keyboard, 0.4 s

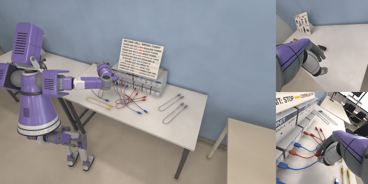R -239 988 1154, 8 99 8, 86 -3 -51, 8, tips 15 36 124, 24 59 125, 7 59 125, -10 43 56. L -971 920 1313, 8 99 7, 47 2 -88, 25, tips 15 -27 124, 24 -67 125, 7 -67 125, -10 -40 66. Base. Camera 1113, -2 69 72, 100 3 0

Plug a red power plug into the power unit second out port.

R> x8 B 2 22 4.3
